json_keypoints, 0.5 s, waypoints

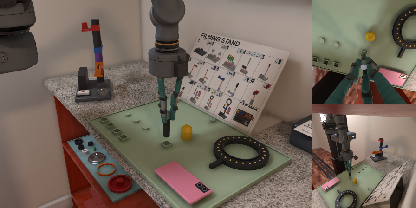R 450 -215 993, 1 0 -100, 86 -51 1, 19. Camera -2 -810 1386, 52 74 -43, 82 -57 -1
{"arm": {"points": [449.4, -215.0, 1113.3, 433.5, -205.2, 993.2, 467.1, -225.2, 993.5]}}

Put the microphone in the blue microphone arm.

{"arm": {"points": [487.9, -158.1, 1181.3, 474.2, -150.7, 1061.2, 502.7, -166.5, 1061.4]}}
